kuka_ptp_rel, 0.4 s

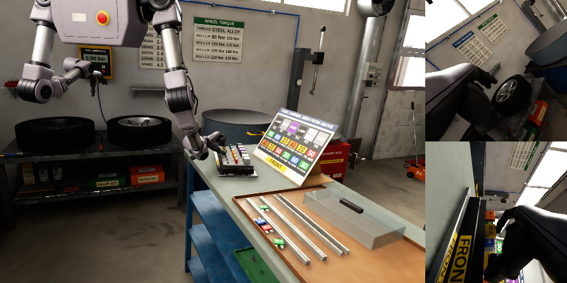R joints -24 16 63 -122 -47 101, 300 -463 72, 30 -85 -43, 92 15 35, 24, tips 15 20 108, 23 75 110, 5 43 74, -11 40 66, -27 38 59. L joints -25 5 135 0 -45 -2, 409 287 310, 47 8 -88, -88 10 -46, 96, tips 15 12 123, 26 -105 124, 5 -106 125, -16 -106 122, -40 -102 103. Torso joints 714. Base. Camera -1004 -588 508, 94 14 -29, 17 -98 5

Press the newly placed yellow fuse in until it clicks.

R: PTP_REL {A1 -3.06, A2 1.60, A3 7.14, A4 4.92, A5 1.86, A6 -5.11}
R: GRIP(36.5)
R: SET_thumb({thumb_x 0.5, thumb_y -11.1, thumb_z 9.1})
R: SET_index({index_x 0.9, index_y 13.0, index_z 9.8})
L: PTP_REL {A1 0.31, A2 -0.46, A3 -0.12, A4 0.07, A5 -0.11, A6 -0.45}
